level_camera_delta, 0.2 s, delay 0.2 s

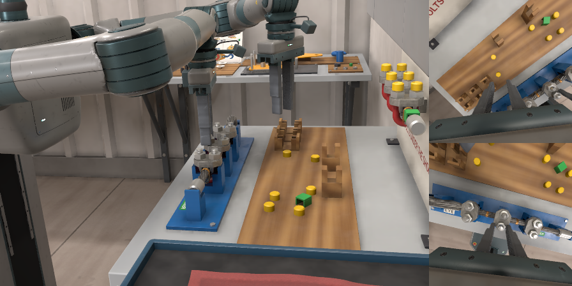R -39 355 1079, 0 100 0, -10 0 -99, 32. L 148 316 1162, 1 100 0, -67 0 -75, 35. Camera 447, -2 33 95, 100 6 0

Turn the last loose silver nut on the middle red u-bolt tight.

R501500497499419500500 L500500500
